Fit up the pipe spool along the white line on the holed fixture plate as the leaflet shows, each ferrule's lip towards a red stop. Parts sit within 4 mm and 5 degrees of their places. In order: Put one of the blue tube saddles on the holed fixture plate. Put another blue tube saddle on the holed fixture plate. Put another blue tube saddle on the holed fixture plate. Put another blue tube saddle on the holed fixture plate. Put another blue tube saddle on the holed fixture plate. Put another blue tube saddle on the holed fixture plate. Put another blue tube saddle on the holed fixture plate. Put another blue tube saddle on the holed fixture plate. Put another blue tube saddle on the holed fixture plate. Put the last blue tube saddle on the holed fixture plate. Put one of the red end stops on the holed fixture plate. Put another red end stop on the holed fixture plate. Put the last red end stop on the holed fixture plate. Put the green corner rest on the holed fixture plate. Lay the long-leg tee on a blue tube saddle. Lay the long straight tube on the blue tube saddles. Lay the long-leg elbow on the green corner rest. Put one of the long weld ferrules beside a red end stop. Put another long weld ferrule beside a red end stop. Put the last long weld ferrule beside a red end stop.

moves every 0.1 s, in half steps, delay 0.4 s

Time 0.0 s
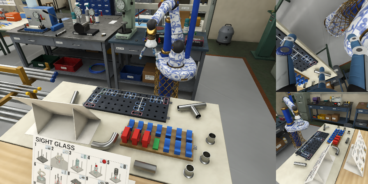C537 R524649559501600501599499510142t500418647i571541647m429541647e569564623

hold
B502501498
B508503492
B517506484
B526509477
B533512470
B539514464
B544516459
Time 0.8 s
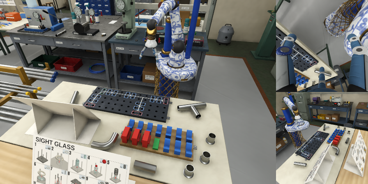C537 R525649558501600500600499508142t500418647i571541647m429541647e571564620

B547516457
B549517455
B549517455
B548516456
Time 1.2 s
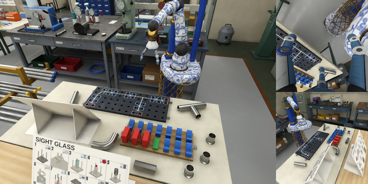C537 R526649548501600500600499498142t500418647i571541647m429541647e579564606

B544515460
B539514464
B533512469
B526509476
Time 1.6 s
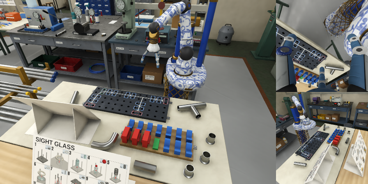C537 R527649536501600500599499485142t500418647i571541647m429541647e587564586

B518506484
B509503492
hold
hold
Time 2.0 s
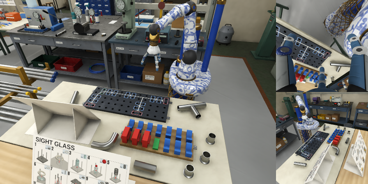C537 R526649528501600501597499476142t500418647i571541647m429541647e590564572

hold
hold
R507494472500506500500
R513490444498512499500
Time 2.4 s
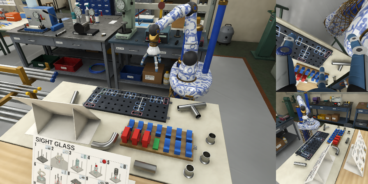C537 R526649527501600500597499474142t500418647i571541647m429541647e591564570

R521492416497518501500
R524496400497522501500
R526500392496526500500
R528502389496528500500
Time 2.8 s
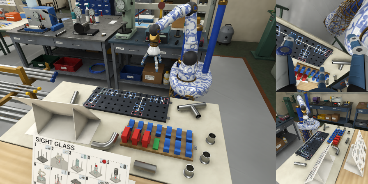C537 R527648521501600500595499470142t500418647i571541647m429541647e590563567

R528504389496528500500
R528504389494530499500
R528506389494532499500
R527508390493532501500
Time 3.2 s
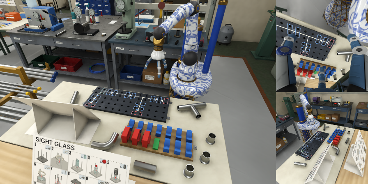C537 R533648499500600499588499453142t500418647i571541647m429541647e590560552

R528508389493532501500
R528510389494534499500
R526512388494534499500
R526512388492534498500
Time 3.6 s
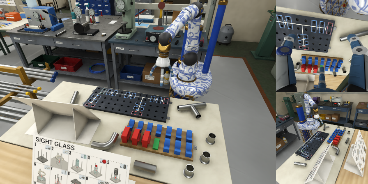C537 R539649475499600496576498435142t500418647i571541647m429541647e591559535

R527512390492534498500
R527514390492534498500e521532416
R527516390492534498500
R527518390494534499500
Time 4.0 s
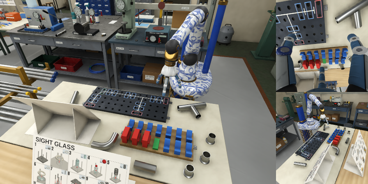C537 R544652452498600494557496418142t500418647i571541647m429541647e593563516

R526520392493534496500
R527522390493534496500
R525524391492532498500
R526528392492532498500
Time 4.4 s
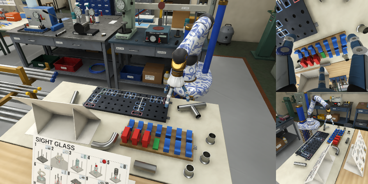C537 R550655429498600491535492407142t500418647i571541647m429541647e597571499

R526532392493532496500
R525534394493530496500
R524540396492528498500
R524548400492528498500
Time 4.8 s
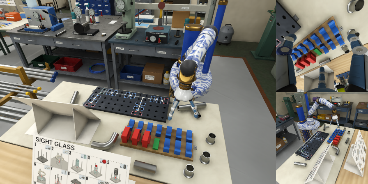C537 R556661406497599488511489401142t500418647i571541647m429541647e598583482

R523560406493526496500
R519568420493522496500
R510570445495518497500
R507562470495512497500
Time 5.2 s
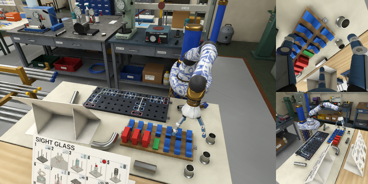C537 R561669384496599486489486402142t500418647i571541647m429541647e595602468

R502538487
hold
hold
R498498499
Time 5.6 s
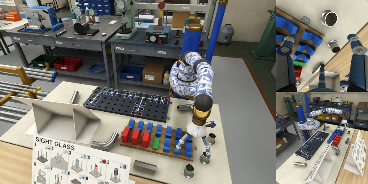C537 R564684372496599484475484404142t500418647i571541647m429541647e589621460

hold
hold
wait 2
Rt500504500i496498500m504498500
Ri481489506m519489506
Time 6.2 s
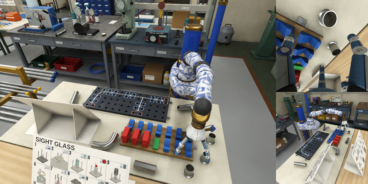C537 R564685372496598483475483405142t500418647i571541647m429541647e589622460

Ri481489505m519489505
Ri481489504m519489504
Ri481489502m519489502
Ri481489500m519489500
Ri481489499m519489499
Ri482490497m518490497
Rt500499500i486492497m514492497
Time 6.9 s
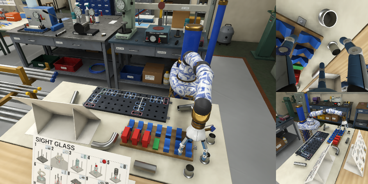C537 R564685372496598483475483405112t500422647i549529652m451529652e589622460

Rt500497500i490494496m510494496
Ri494496496m506496496
Rt500497500
Rt500497499
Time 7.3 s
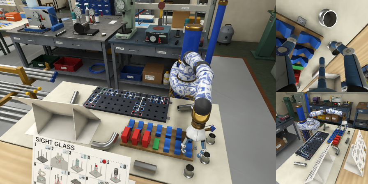C537 R564685372496598483475483405077t500422647i527515651m473516651e589622460

R495502502502502501500
R490506506
R491510504502502501500
R497512501
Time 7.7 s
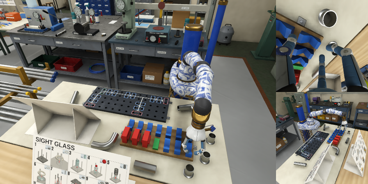C537 R564685372496598483475483405067t500418646i518510646m482510646e589622460

R498518499
R500524500
R502526501
R500526500
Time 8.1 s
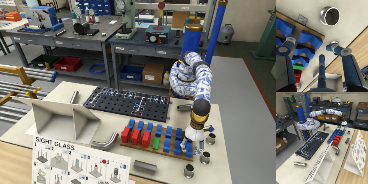C537 R562687372495599484474484405068t500417646i518510646m482510646e589623460

R500520500
R500516500
R500508500
hold
